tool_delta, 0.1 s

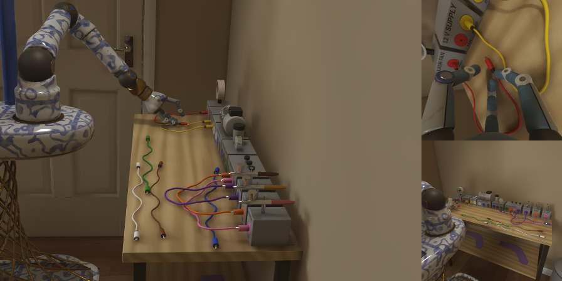R -102 637 1919, 75 65 11, -64 76 -9, 23, tips 0 -32 147, 12 7 147, -11 7 147. Base. Camera 660, 2 35 94, 100 -6 0

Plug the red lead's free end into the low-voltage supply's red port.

R499506501500500500500t500500499i500501500m500500500 B500500500
